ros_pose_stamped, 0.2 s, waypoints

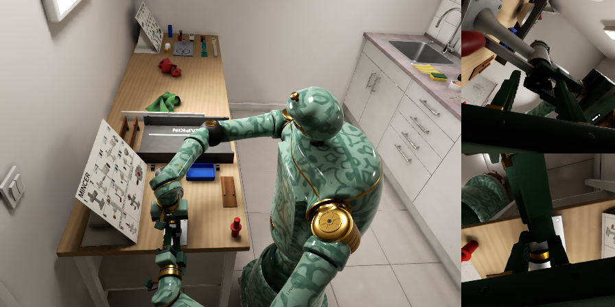R 513 67 941, -7 1 -100, 100 2 -7, 24. L 513 93 939, 2 -100 -1, 40 0 91, 50. Base. Camera 439 691 1811, -11 -75 -65, -99 7 8
right_pose: {position: {x: 0.5134, y: 0.0670, z: 0.9415}, orientation: {x: -0.699, y: -0.714, z: 0.022, w: 0.026}}
right_gripper: {position: 0.0237}
left_pose: {position: {x: 0.5131, y: 0.0930, z: 0.9393}, orientation: {x: 0.695, y: 0.152, z: -0.140, w: 0.689}}
left_gripper: {position: 0.0499}
base: {forward: 0.0000, left: 0.0000, turn_left: 0.000}

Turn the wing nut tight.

right_pose: {position: {x: 0.5128, y: 0.0665, z: 0.9414}, orientation: {x: -0.700, y: -0.713, z: 0.023, w: 0.025}}
right_gripper: {position: 0.0437}
left_pose: {position: {x: 0.5161, y: 0.1329, z: 0.9393}, orientation: {x: 0.693, y: 0.152, z: -0.140, w: 0.691}}
base: {forward: 0.0000, left: 0.0005, turn_left: 0.001}
